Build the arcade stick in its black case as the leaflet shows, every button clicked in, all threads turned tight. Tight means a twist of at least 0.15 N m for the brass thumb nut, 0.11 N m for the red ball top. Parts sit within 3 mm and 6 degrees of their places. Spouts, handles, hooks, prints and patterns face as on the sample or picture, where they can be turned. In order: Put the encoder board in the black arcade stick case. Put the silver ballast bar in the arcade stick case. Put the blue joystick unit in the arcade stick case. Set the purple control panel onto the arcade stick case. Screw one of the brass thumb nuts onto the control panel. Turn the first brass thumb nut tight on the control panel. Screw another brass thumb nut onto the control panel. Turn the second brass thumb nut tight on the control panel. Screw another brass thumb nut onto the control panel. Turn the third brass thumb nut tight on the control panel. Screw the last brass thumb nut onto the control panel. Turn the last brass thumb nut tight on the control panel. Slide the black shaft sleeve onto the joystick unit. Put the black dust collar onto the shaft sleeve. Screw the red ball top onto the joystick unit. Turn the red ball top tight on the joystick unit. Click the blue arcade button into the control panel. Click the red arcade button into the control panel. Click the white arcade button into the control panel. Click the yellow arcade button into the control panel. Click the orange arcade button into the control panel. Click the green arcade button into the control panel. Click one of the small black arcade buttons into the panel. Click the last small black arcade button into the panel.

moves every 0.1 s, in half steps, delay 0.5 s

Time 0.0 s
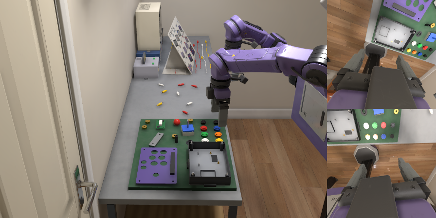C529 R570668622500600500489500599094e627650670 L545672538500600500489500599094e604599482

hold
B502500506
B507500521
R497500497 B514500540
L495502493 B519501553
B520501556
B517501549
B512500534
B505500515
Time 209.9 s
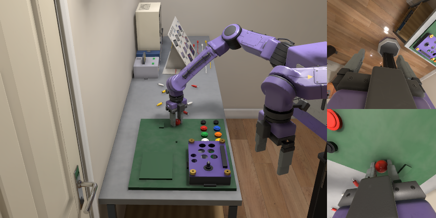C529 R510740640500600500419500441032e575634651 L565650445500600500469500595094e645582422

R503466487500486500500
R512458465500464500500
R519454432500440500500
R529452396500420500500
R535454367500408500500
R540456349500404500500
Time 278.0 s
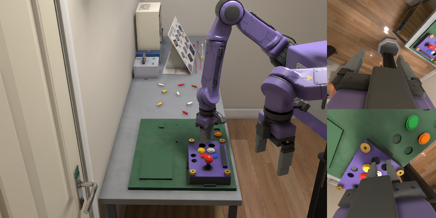C529 R542726586499600500572501570029e558588594 L565650444500600500469500595094e645582422

R521530537500512500500
R510520516
hold
R500504500
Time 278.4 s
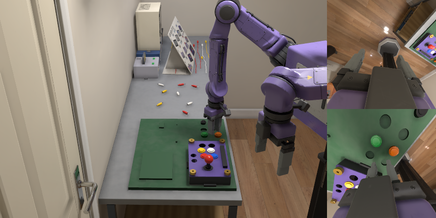C529 R554730607500600500583500556029e557592605 L565650445500600500469500595094e645582422

hold
hold
R500508500
R501514498
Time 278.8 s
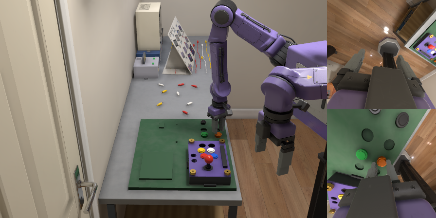C529 R557735613500600499586500551029e555596608 L565650445500600500469500595094e645582422

R503518497
R501516498
R501510498
hold
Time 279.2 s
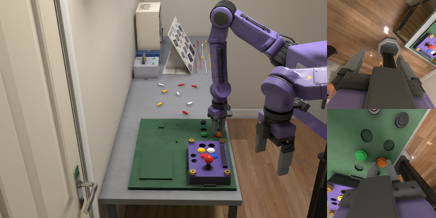C529 R557735613500600500586500551029e555597608 L565650445500600500469500595094e645582422

hold
hold
R500502500500500500471
hold
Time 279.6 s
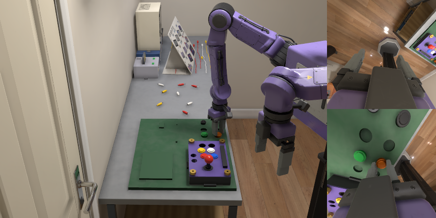C529 R557738613500600500586500550029e553599607 L565650445500600500469500595094e645582422

hold
hold
hold
hold
R500494500
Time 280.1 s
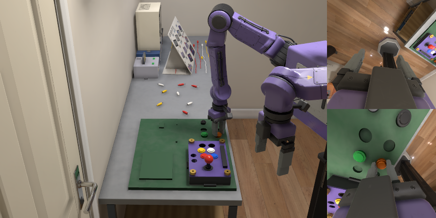C529 R557738613500600500586500551023e553599607 L565650444500600500469500595094e645582422

R500480500
R500462497
R498450490500504500500
R491444471500508500500
R480444441501514498500
R469444410501518498500
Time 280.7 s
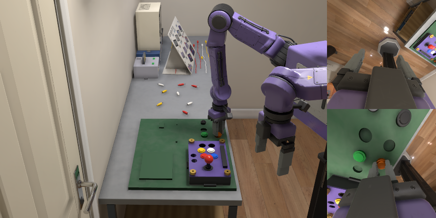C529 R557738613500600500586500550023e553599607 L565650445500600500469500595094e645582422

R460448384501524498500
R456456373500526500500
R456466370500526500500
R463484387499522502500
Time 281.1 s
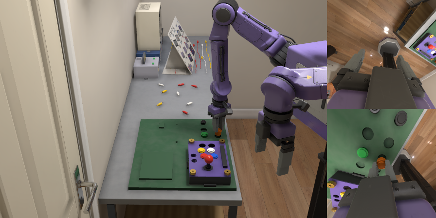C529 R557730611500600500588500548023e559590605 L565650445500600500469500595094e645582422

R472502413497518500500
R483514446497512500500
R489518472
R495514490
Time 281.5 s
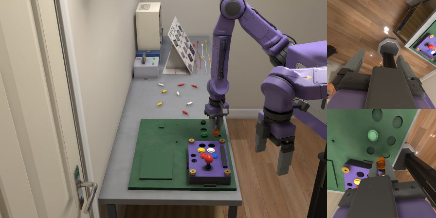C529 R550722593500600501593499537023e562583591 L565650444500600500469500595094e645582422

R500510497500502500500
hold
hold
hold
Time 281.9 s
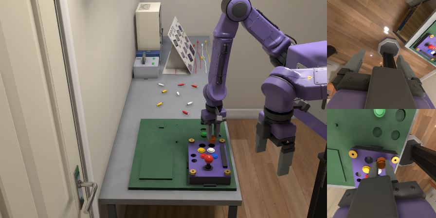C529 R546722579500600500596500528023e561585584 L565650444500600500469500595094e645582422

R500500500
R498502499
R500504497
R500508497
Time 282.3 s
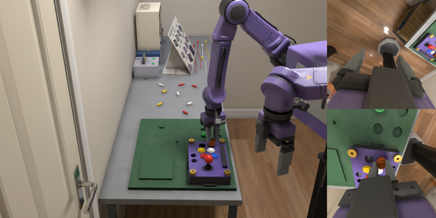C529 R545723579500600500596500526023e560586583 L565650445500600500469500595094e645582422

R501510498
R500514500
R500514500
R500518500
R500522500
